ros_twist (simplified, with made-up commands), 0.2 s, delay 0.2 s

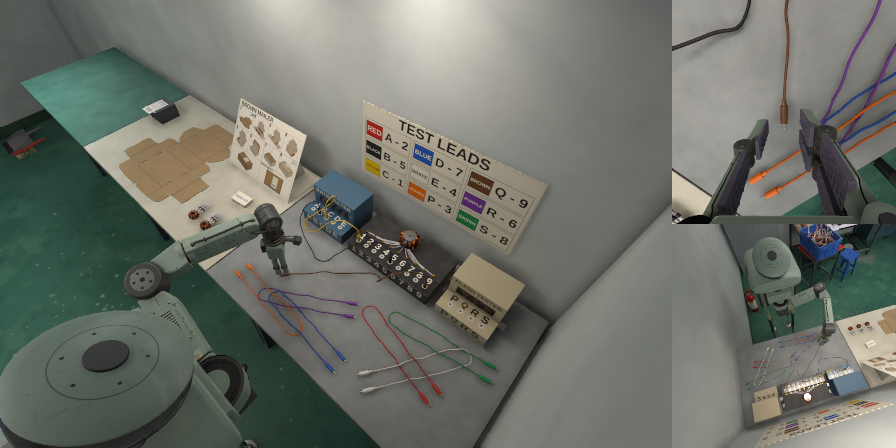R 606 254 71, 0 -1 -100, -66 -75 1, 36. Base. Camera 262 -396 1122, 44 46 -77, 69 -73 -4

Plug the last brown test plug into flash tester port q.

twist: {linear: {x: 0.031, y: -0.033, z: -0.116}, angular: {x: 0.04, y: 0.01, z: 0.00}}
gripper: {position: 0.022}
cmd_vel: {linear: {x: 0.000, y: 0.000}, angular: {z: 0.00}}
